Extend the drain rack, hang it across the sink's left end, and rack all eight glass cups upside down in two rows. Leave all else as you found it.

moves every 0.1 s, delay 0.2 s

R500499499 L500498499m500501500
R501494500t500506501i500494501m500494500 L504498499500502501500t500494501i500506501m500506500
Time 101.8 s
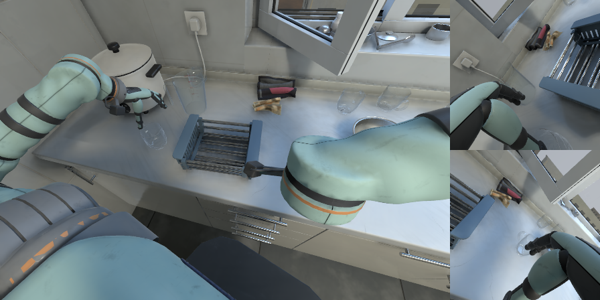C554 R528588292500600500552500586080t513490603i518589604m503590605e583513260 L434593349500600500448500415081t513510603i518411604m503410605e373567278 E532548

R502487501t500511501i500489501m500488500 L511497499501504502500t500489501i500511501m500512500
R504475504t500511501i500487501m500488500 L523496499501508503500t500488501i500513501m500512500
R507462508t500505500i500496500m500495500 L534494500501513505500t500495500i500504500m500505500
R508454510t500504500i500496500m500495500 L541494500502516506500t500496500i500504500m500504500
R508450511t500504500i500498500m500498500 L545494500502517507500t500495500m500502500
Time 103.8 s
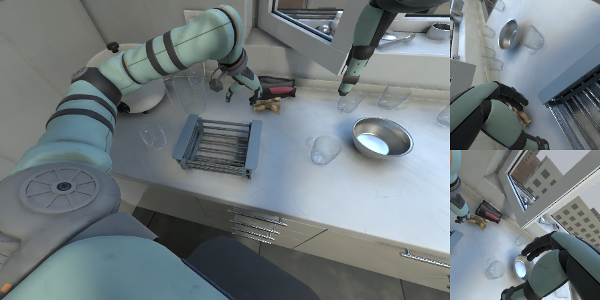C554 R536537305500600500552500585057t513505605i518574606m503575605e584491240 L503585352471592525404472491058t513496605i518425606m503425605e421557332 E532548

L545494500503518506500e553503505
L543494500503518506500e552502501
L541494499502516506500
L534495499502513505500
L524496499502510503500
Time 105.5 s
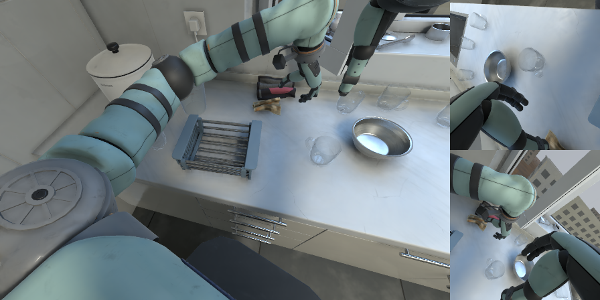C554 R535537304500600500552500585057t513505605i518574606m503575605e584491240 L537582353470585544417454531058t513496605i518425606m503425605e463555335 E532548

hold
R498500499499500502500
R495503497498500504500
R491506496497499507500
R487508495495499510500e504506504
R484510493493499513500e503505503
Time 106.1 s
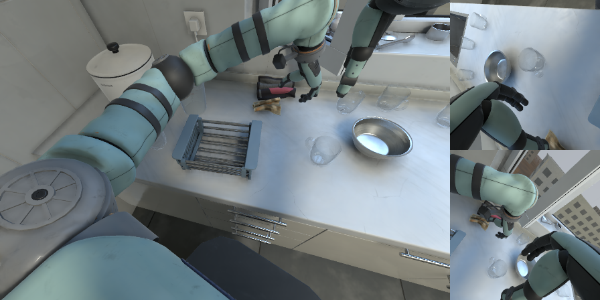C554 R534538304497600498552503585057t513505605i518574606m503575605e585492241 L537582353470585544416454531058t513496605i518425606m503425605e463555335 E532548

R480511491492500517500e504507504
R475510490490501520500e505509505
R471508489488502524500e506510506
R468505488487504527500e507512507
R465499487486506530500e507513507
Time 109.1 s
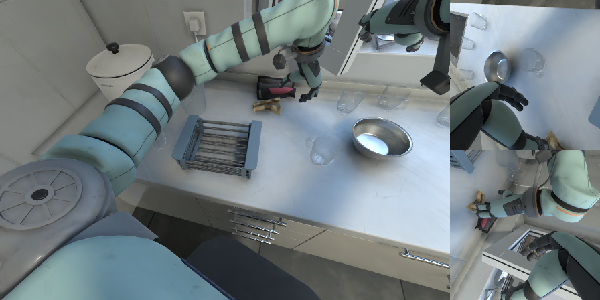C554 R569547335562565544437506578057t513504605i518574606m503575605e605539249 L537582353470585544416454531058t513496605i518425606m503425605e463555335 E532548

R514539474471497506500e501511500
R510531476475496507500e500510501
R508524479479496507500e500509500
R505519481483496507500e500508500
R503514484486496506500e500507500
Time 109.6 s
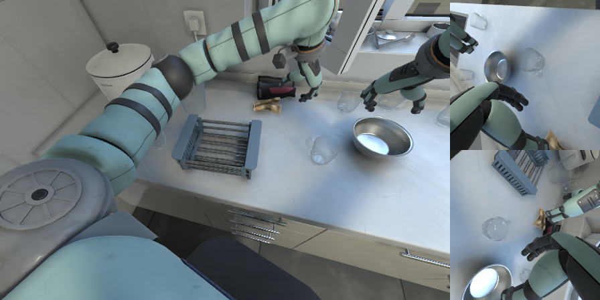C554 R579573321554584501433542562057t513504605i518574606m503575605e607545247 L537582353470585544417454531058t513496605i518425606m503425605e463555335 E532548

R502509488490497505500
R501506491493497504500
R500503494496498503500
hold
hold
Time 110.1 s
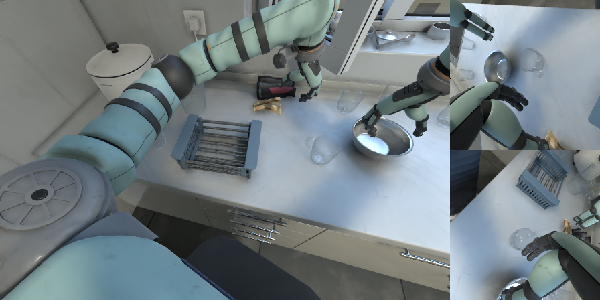C554 R581581313545588484425547546057t513504605i518574606m503575605e608548246 L537582353470585544417454531058t513496605i518425606m503425605e463555335 E532548

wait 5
R499498499 L499498499
R499497499 L499497499
Re499503504 Le502503502
Re501505504 Le502506503
R499498499e502505505 L499498499e503507505
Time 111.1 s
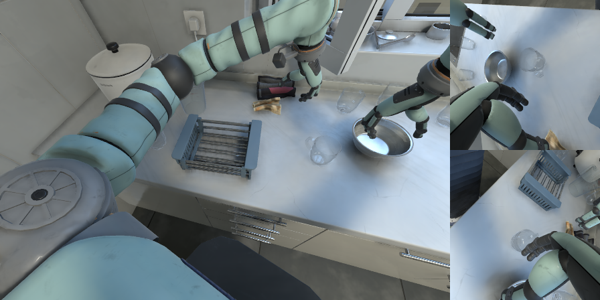C554 R581581312544588483424547545057t513504605i518574606m503575605e608548246 L536581353470585544416454531058t513496605i518425606m503425605e463555335 E532548

Re502505505 Le503505506
Re503507506 Le503506507
Re503507506 Le504507507
Re503507506 Le504508507
Re503507506 Le504507507
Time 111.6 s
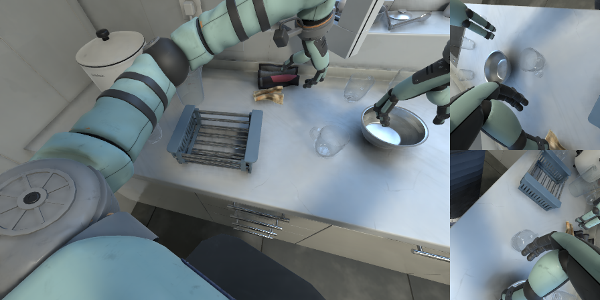C556 R578571308544588483424547545057t513504605i518574606m503575605e607541244 L533572349470585544416454531058t513496605i518425606m503425605e461548333 E532548

Re503508507 Le504507507
Re503508507 Le505508507
Re503508507 Le505508507
Re502508507 Le505508507
R500498498e502508507 Le505508506
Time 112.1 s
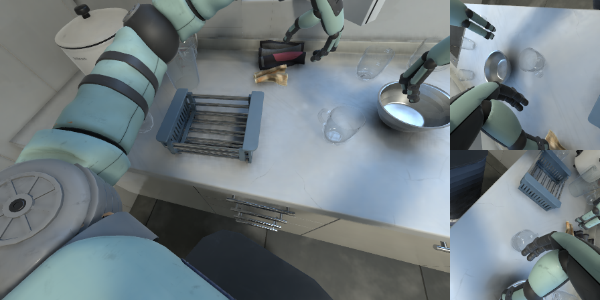C559 R574557302544588484423546544057t513504605i518574606m503575605e606531240 L529557343470585544416454530058t513496605i518425606m503425605e457538331 E532548

R500499498e501507506 L500498499e504507504
Re500506505 Le504506503
R499499499e499505505 L499499498e503505502
R499500499499500500500e499505505 Le502506502
hold
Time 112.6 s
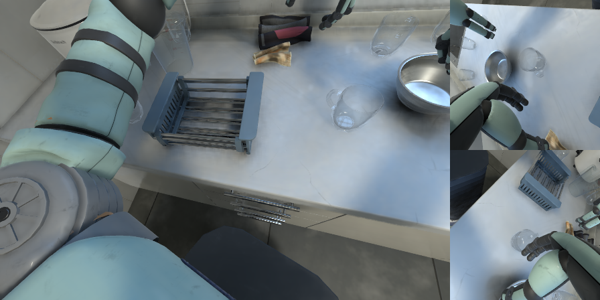C561 R571546297544588484423546544057t513504605i518574606m503575605e604522237 L525546337469585543416454529058t513496605i518425606m503425605e455529328 E532548

hold
hold
hold
hold
E497498
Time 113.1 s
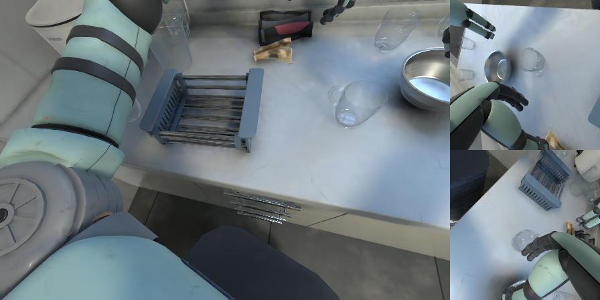C561 R570544296544588483423547543057t513504605i518574606m503575605e603521237 L525545336469585543416454529058t513496605i518425606m503425605e455528327 E532548

E479489
E449474
E418458
E400448
E402449
E425461
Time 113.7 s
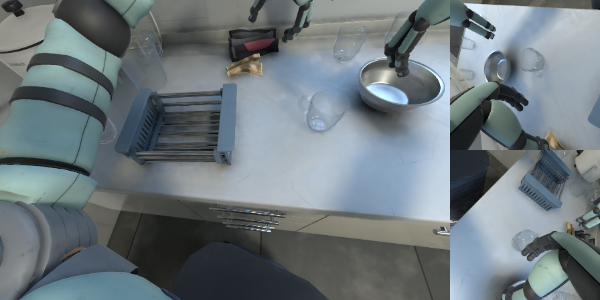C558 R557546306546588491417547530057t513504605i518574606m503575605e600523254 L506546338462585538412454515058t513496605i518425606m503425605e439529317 E522543

hold
hold
hold
hold
hold
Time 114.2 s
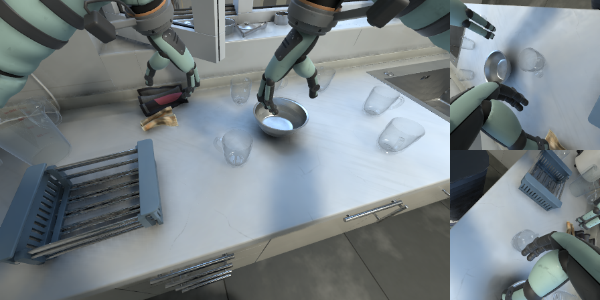C549 R526549320547588508412547499057t513504605i518574606m503575605e584527286 L467550332452585522413454483058t513496605i518425606m503425605e411533289 E500532

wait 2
B499500503
B494498512
B486496525
B478494539
B472492551
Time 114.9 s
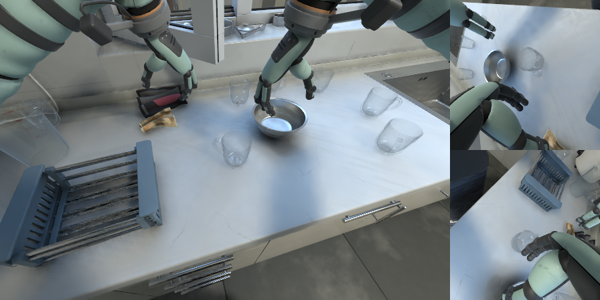C549 R526550320547588508412547498057t513504605i518574606m503575605e584526285 L466550332451585522413454483058t513496605i518425606m503425605e410533288 E500532

B467490561
B464489568
B462488572
B461488573
B462489570
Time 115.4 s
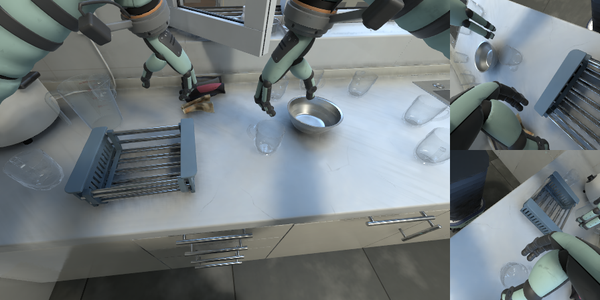C549 R526549320547588508412547499057t513504605i518574606m503575605e584526286 L466550332452585522413455483058t513496605i518425606m503425605e411533289 E500532

B465489565
B470491557
B475493546
L501500502500500500500 B482495533
B490497519
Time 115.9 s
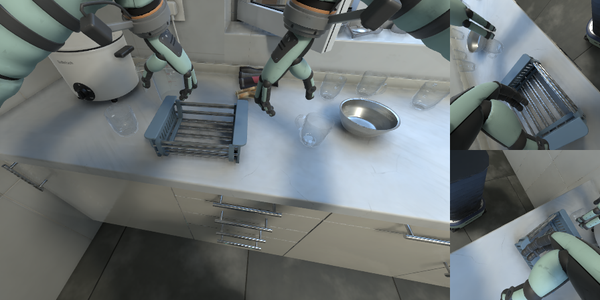C549 R526549321547588508412547499057t513504605i518574606m503575605e584527287 L466550332452585522413455483058t513496605i518425606m503425605e411534290 E500532

hold
hold
hold
L500497497
hold
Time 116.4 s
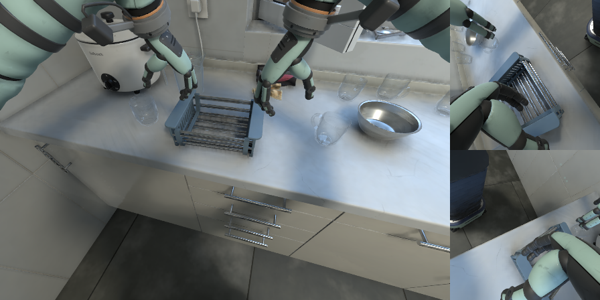C549 R526550321547588508412547499057t513504605i518574606m503575605e584527287 L466550332452585522413455483058t513496605i518425606m503425605e411534289 E500532

hold
hold
hold
R498501506500501500500 L500502506500501500500
R495503513500502500500 L501506514501503500500
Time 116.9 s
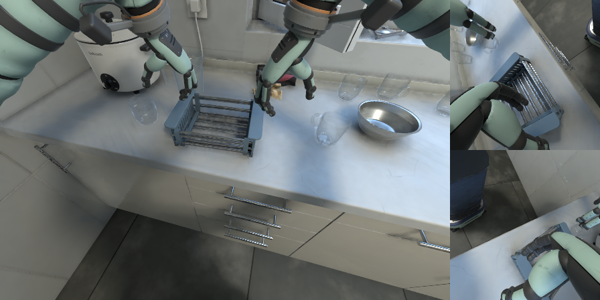C549 R526550320547588508412547499057t513504605i518574606m503575605e584527287 L466550332452585522413455483058t513496605i518425606m503425605e410533289 E500532

R491508524500504500500 L501512527502506500500
R487512534500506500500 L502517538503508500500
R484514541499507500500 L502523541503509499500
R484515544500507500500 L502526538504510500500
R485518540501507500500 L501529527504509500500
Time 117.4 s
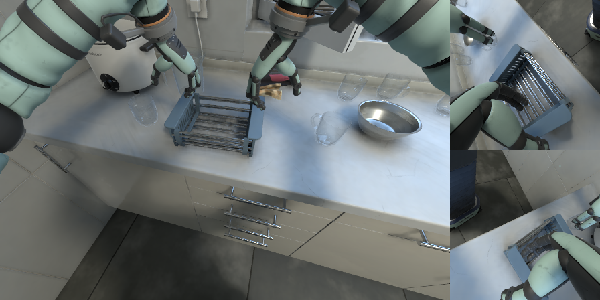C549 R522553331547588504412547504057t513504605i518574606m503575605e576529290 L467555344454584527411455489058t513496605i518425606m503425605e416540292 E500532

R487521533501507500500 L501530515503507500500
R491524521500506500500 L500524505503505500500
R496527511500505500500 L500516500502503500500
R499522504501504500500 L501507498
R500514500501503500500
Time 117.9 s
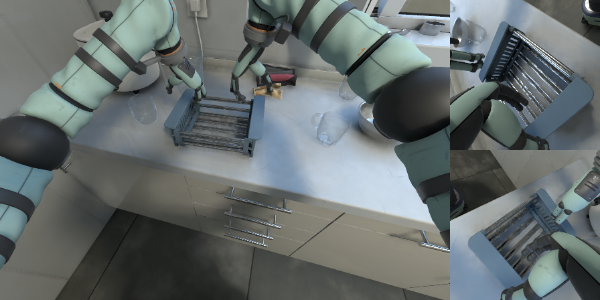C549 R515565350547588496413547514057t513504605i518574606m503575605e556535294 L467571357459583537410456500058t513496605i518425606m503425605e422552293 E500532

R501506498
R501501498
hold
hold
hold
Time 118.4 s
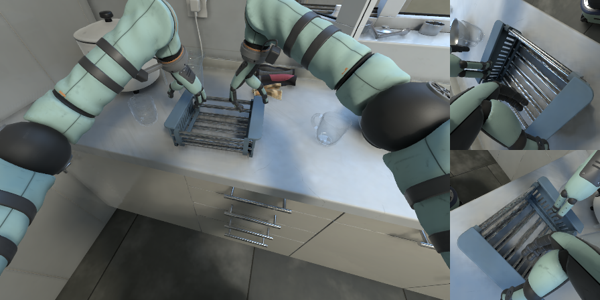C549 R514572352547588494414547518057t513504605i518574606m503575605e556539295 L468573357459583538410456500058t513496605i518425606m503425605e421554293 E500532

hold
L500498498
R501498498
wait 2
R503502497t500502500i500498500m500497500 L498501500t500499500i500501500m500503500
R505506496t500503500m500498500 L496506501t500498500m500501500
R507511496t500515499i500491499m500495499 L494511503500501500500t501486499i500509500m500505499
R508515496t500501500i500499500m500499500 L493513505t500498500i500503500m500501500
R509514496501500501500t500513498i500491499m500495499 L493513505t500489499i500508500m500505500
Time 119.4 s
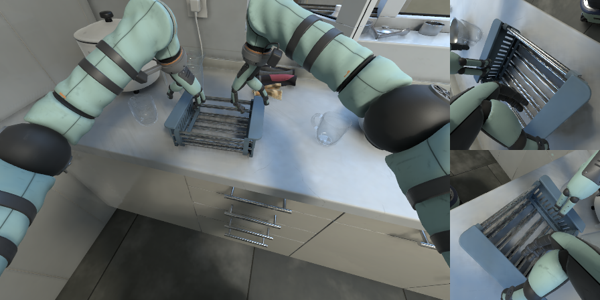C549 R515574351547588494414547518054t513506605i518573606m503573605e558540295 L467574358459583538410456500056t513495605i518426606m504427605e421555293 E500532

R508512497t500501500i500497500m500498500 L494511504t499499500i500502500m500502501
R506508498500500500500t500506500i500492500m500492500 L496507502t500494500i500507500m500508500
R503504498t500508501i500489501m500489501 L498503501t500491500i500510500m500511500
R501501498t500510500i500488500m500489500 L499500500t500489500i500513500m500512500
Ri500488500m500488500 Lt500492500i500514500m500512500
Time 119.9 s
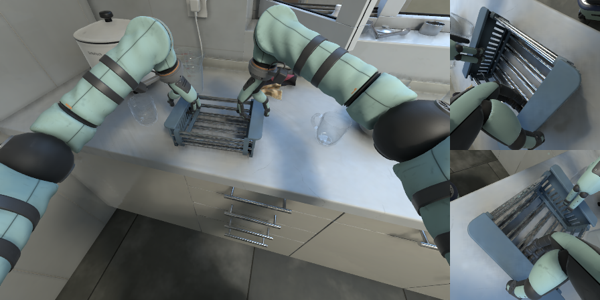C549 R519581350547588495413547518037t513516604i518564605m504567605e564545295 L463581361460583538410456501039t513485605i518434606m504432605e420559292 E500532

Rt500501499i500497499m500491500 Lt500503500i500507500m500511500
Rt501514496i500491497m500499499 Li500502499m500506500
Rt503528490i499483493m500497497 Lt501489497i500508497m500501498
Rt504536484i499478490m500493495 Lt502473492i499515495m500503497
Rt504534485 Lt503463485i499521491m500508495
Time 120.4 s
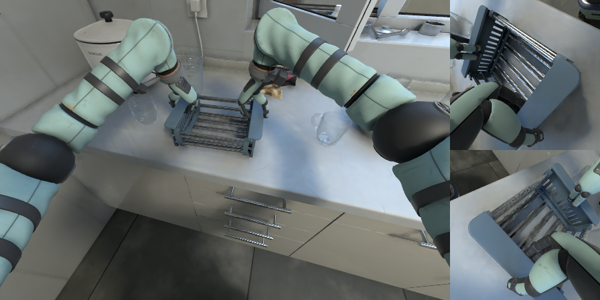C549 R519582350547588495413547518022t513520605i518554606m504554606e564546295 L463582361460583538410456501024t513483605i518447606m504447606e420559292 E500532

R500498498t504534485i500477491m500491497 Lt504463484i498523490m500510496
Rt505534484i501478491
Rm501492497 Lm501510496
hold
L500499498t503464484
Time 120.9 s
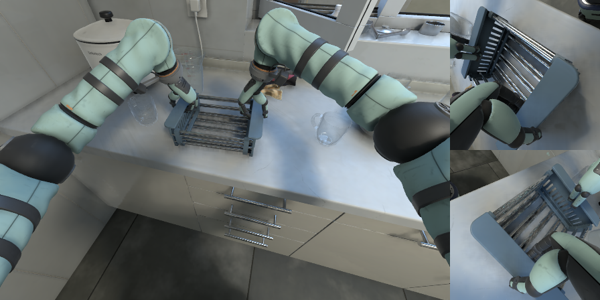C549 R520582350546589495413546518019t511522604i513553605m503555604e565546295 L463582361460583538410456501020t513480605i518449606m503447605e420559292 E500532

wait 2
R500496498 L500496498
R500492498 L500492498
R500483498 L500484498
R500475498 L500476498
R500467498 L500467498
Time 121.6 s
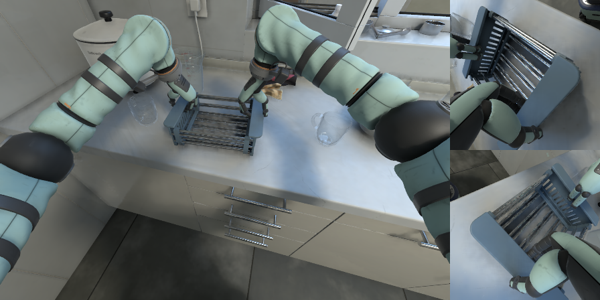C549 R520580350546589495413546518019t511522604i514553605m503555604e565545294 L463580361460583538410457501019t514480605i520449606m504447605e420558292 E500532

R500461498 L500461498
R500460497 L499460498
R501463495500501499500 L497463498500501501500
R501472492500502499500i503477490 L493473498500502501500
R502482490500503499500 L489482498501502501500
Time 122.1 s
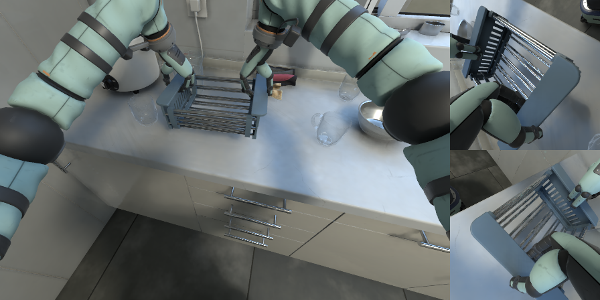C549 R519562350546589495413546518019t511523604i514554605m504555604e561535294 L463562361461584538410457502020t514480605i520448606m504447605e422547293 E500532

R503490489500505499500 L485490499501503501500i496524489
R503494487500505499500 L483494500500504502500
R503496485500504499500 L482496500500504502500
R505496485500505499500 L482496500501503502500
R505497484500505499500 L482496500501503502500
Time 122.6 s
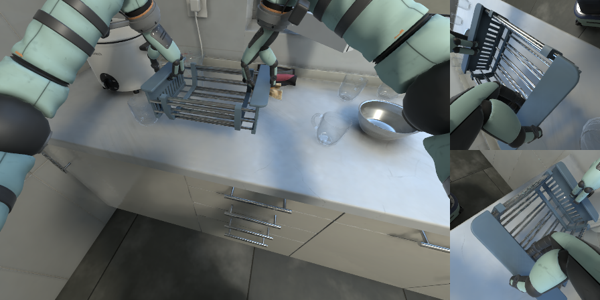C549 R519555345545589492414546524019t512524604i517555605m504556604e563530293 L457555361464584541410457508020t513479605i519448606m504446605e421542293 E500532

R504497484500504499500 L482496500500504502500
R503496484499504499500 L482496501500504501500
R503496484499505499500 L483496501500504501500
R503496484500504498500 L483497501501503502500
R503496485500504498500 L485497501501503502500
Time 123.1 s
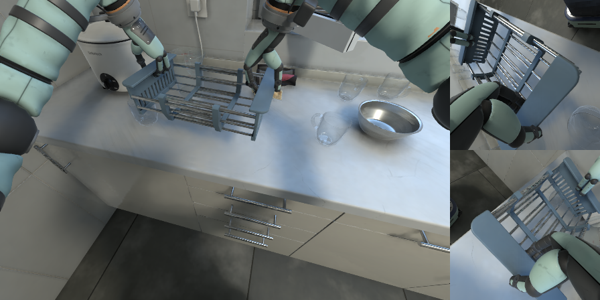C549 R520553337544589489416545531019t512524604i517555605m504556604e571528291 L449553362468584544411458515019t513479605i519448606m504446605e417541292 E500532

R503497488499503499500 L488497501
R504498492 L491498501500501502500
R503499495500501499500 L494499500
hold
hold
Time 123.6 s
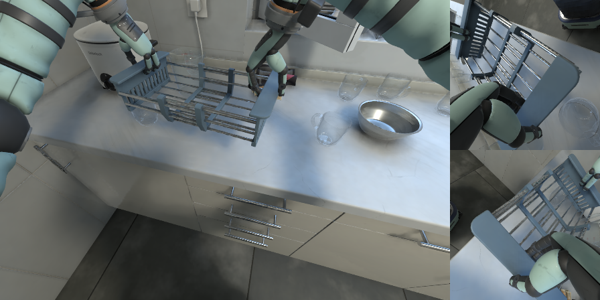C549 R520552332544589486418546535019t512524604i517555605m504556604e575526289 L443552363469584545412457519020t513479605i519448606m504446605e416540291 E500532

R502500498499500499500
hold
L498499499
B500494497
B501483491
B502472485
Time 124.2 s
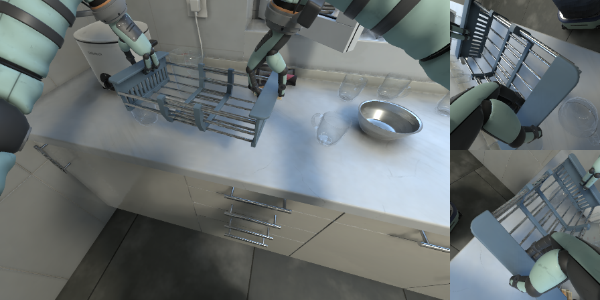C549 R520552332544589486418546535019t512523604i517555605m504556604e575526289 L443552363469584545412457519020t513479605i519448606m504446605e416540291 E500532

B502461479
B502452474
Lt505465484i497525488 B502444470
R503498497 B503439467
B503436466
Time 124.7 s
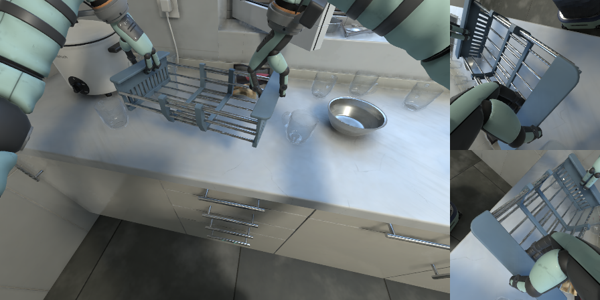C549 R521552331544589486418546535019t512523604i517555605m504556604e577526289 L444553363469584545412457520020t513479605i519448606m504446605e417540291 E500532

B502435465
L498499498501499501500 B502436466
L498498497 B502440468
B502446471
B502454474
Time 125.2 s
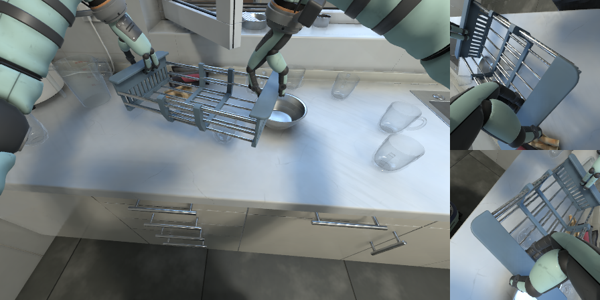C549 R520552331543589486418546535019t512523604i517555605m504556604e575526289 L443552363469584546412457520020t513479605i518448606m504446605e415540291 E500532

B502463480
B502474486
B501486492
B501494496
B503491495
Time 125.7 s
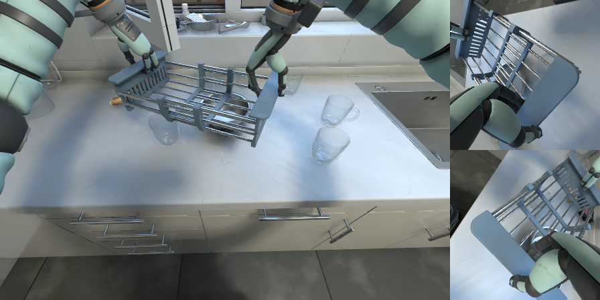C549 R520552331543589486418545535019t512523604i517555605m504556604e574526289 L442552363469583546412457519020t513479605i518448606m504446605e413540291 E500532

B507481490
B511470483
B514460477
B516451472
B518445469
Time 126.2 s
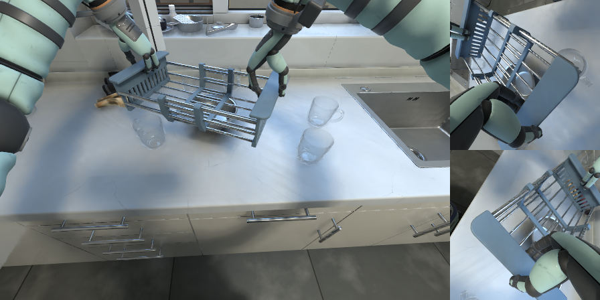C549 R521552332544589486419546535019t512523604i517555605m504556604e578527290 L444553364470584546411458519020t513479605i518448606m504446605e418540292 E500532

B520441466
B520439465
B520439465
B520441466
B519445469
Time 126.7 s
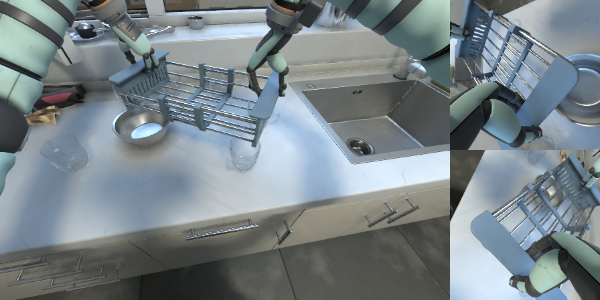C549 R521552331544589486418546535019t512523604i517555605m504556604e576526289 L443552363470584546412457520020t513479605i518448606m504446605e416540291 E500532

B516452472
B513460477
B511469482
B507480488
B503491494
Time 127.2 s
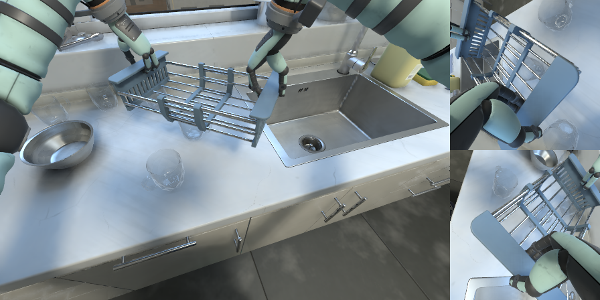C549 R520552331543589486418545535019t512523604i517555605m504556604e574526288 L443552363469583546412457520020t513479605i518448606m504446605e414540290 E500532

B503494497
B508489494
B515480488
Lt504465484 B521470481
B526462476
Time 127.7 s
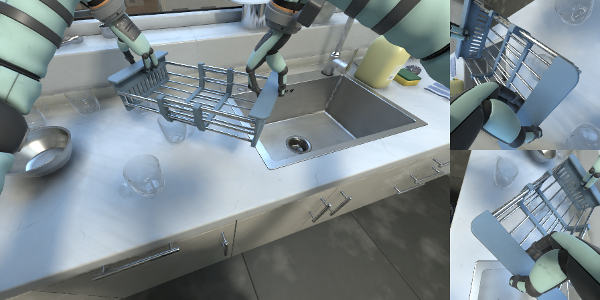C549 R521552332544589486419546535019t512523604i517555605m504556604e578526290 L443552363470584546411458519020t513479605i518448606m504446605e417540292 E500532

R507501500 B530455473
B533450470
B535447468
B536447467
B536447467
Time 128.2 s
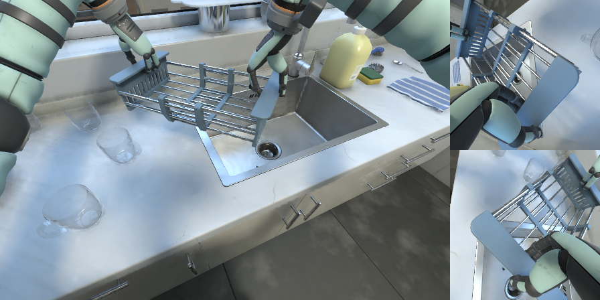C549 R521552332544589486418546535019t512523604i517555605m504556604e576526289 L443552363470584546412457519020t513479605i518448606m504446605e416540291 E500532

B534449468
Rt506532485m499491497 B532453471
B528459475
B523466479
B516475484
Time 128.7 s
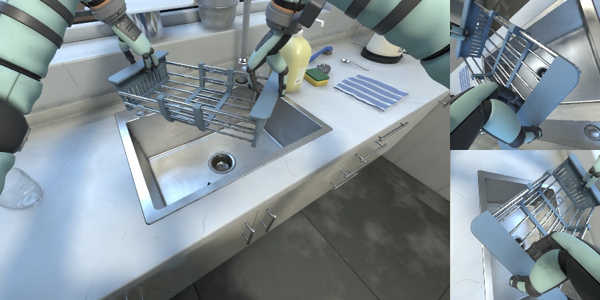C549 R520552331543589485418546535019t512523604i517555605m504556604e575526288 L443552363469584546412457520020t513479605i518448606m504446605e414540290 E500532

B510485490
B504494496
hold
hold
hold
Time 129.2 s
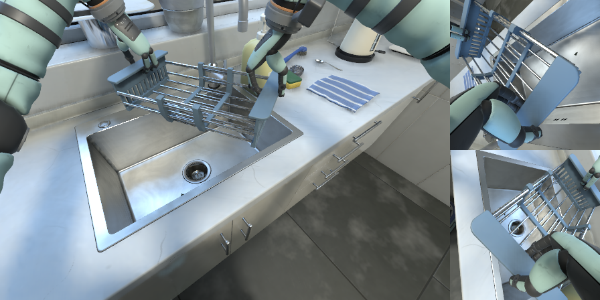C549 R520552331543589486418545535019t513523604i517555605m503556604e574526288 L442552363469583546412457519020t513479605i518448606m503446605e413540290 E500532

hold
hold
hold
hold
hold
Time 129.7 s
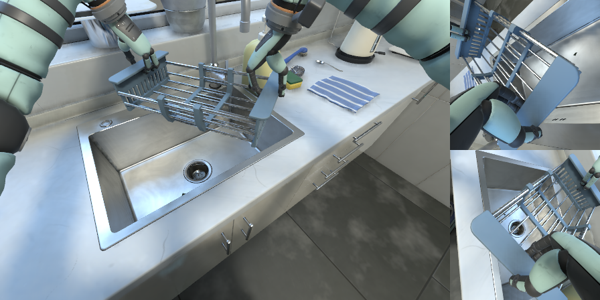C549 R520552331544589486418546535019t513523604i517555605m503556604e575526289 L443552363470584546412457519020t513479605i518448606m503446605e415540291 E500532

hold
R495498495500501500500 L496498497500501500500
R488498491500502500500 L490499496500502500500
R477499484500504499500t504533485m500493498 L482500495501504501500
R467500478500506499500 L474500494501505501500
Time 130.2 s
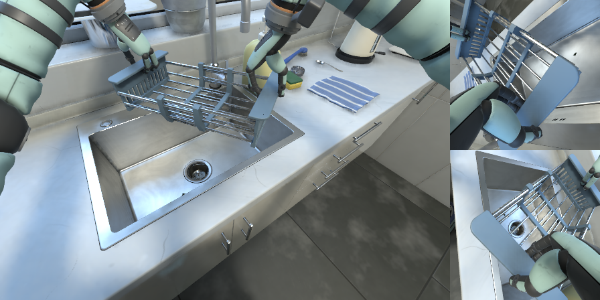C549 R519552331543589486418545535019t513523604i517554605m503556604e575526289 L442552363470584546412458520019t513479605i518448606m503447605e415540291 E500532

R462500476500507500500 L470500493500506501500
R460500475500508500500 L469500492500507501500
R460500474500508500500 L470500493501507501500
R460500474500507500500 L471499493501506501500
R460499475499507500500 L471499492501506501500
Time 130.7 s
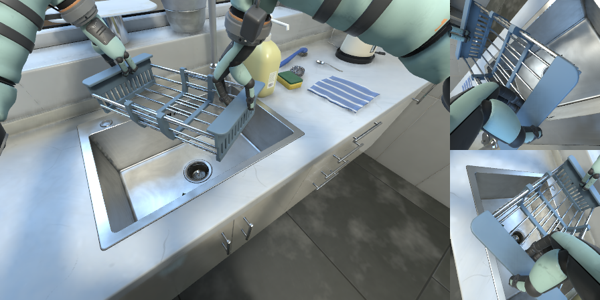C549 R502553320541589481422545544019t513523604i517554605m502555604e567522290 L429553361476584549414458530019t513479605i518448606m504447605e407542288 E500532

R460499475499508500500 L470499492501507501500
R460500475500508500500 L471500492500507501500
R462501476500507500500 L473501493500506501500
R467506478500508500500 L480505496501507502500
R473512480499508500500e475505499 L488511499501507502500
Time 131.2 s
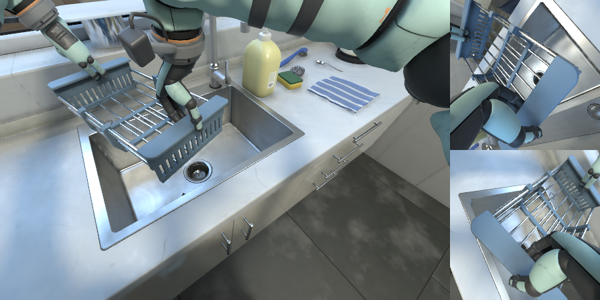C549 R479554307538589476429545555019t513523604i517554605m502556604e551517289 L413554358484584552419458542019t513479605i518448606m504447605e399542284 E500532

R482518485499509500500e483510501 L498518503501507501500e502505503
R489523488499509500500 L506523506501508501500e511514507
R491526489500509500500 L510525507501509501500
R492527489500509500500 L512527507501509501500
R492526490499509500500t503532486 L511525506501508501500
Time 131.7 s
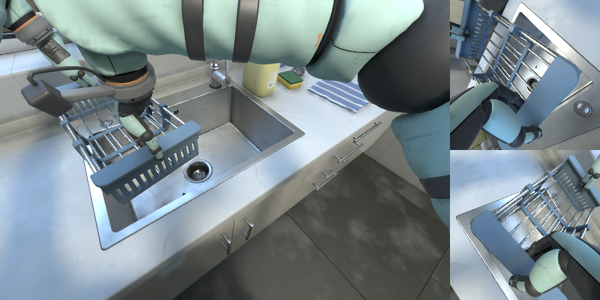C549 R466562298534589470439545565019t513523604i517554605m502556604e539518288 L408563359492583555427458553019t513479605i518448606m504446605e399546284 E500532

R492524491499508500500 L510523504501507501500
R494517493499506500500 L509516503501505501500
R497510495500504500500 L507509501501503501500
R499504497 L504502499
R501500498 L502499498501500501500
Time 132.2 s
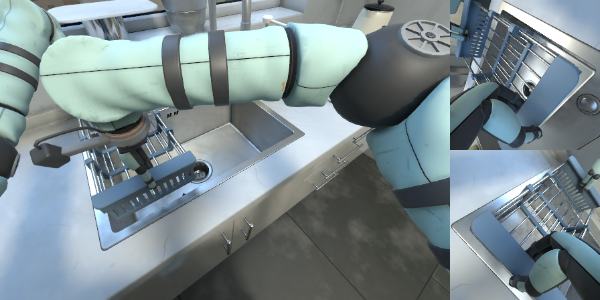C549 R460576294529589465450545574019t512523604i517554605m502556604e535522289 L413577363501583555436458564019t513479605i518448606m504446605e405552287 E500532

R502498499499500500500
hold
hold
R502500499500500500500 L502499498502499501500
R503504500 L502501498
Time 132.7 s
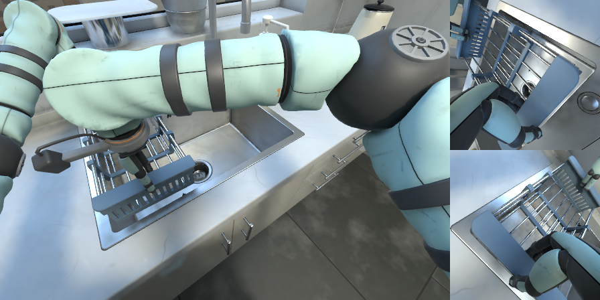C549 R460578294528589464451545574019t512523604i517554605m502555604e534523289 L413578364502584555437458565019t513479605i518448606m504446605e406553288 E500532

R504509501501499500500 L501505498502498501500
R504514501 L501510498502498501500
R503519500501499500500 L501515498
R502523499 L502520499502499500500
R502525498 L501524499
